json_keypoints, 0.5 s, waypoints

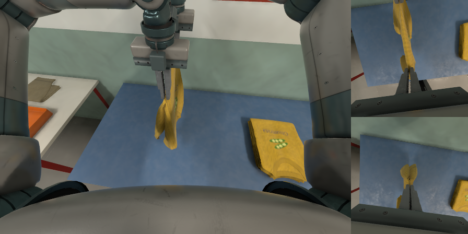R 629 4 430, 0 0 -100, -13 -99 0, 2. L 412 34 430, 0 -1 -100, -13 -99 0, 6. Base. Head 0 56. Camera 128 0 720, 56 0 -83, 0 -100 0
{"right": {"points": [629.2, 3.4, 549.8, 630.4, 14.9, 429.8, 627.5, -7.1, 429.7]}, "left": {"points": [412.2, 34.6, 550.0, 410.6, 21.1, 430.1, 414.0, 46.9, 430.0]}, "base": [0.0, 0.0, 0.000], "head": [0.001, 0.978]}

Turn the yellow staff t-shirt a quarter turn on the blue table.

{"right": {"points": [624.3, -3.9, 549.5, 625.9, 5.5, 429.4, 621.6, -14.4, 429.6]}, "left": {"points": [410.6, 44.3, 550.3, 407.6, 29.4, 430.5, 413.3, 56.2, 430.1]}, "base": [0.0, 0.1, 0.000], "head": [0.003, 0.978]}
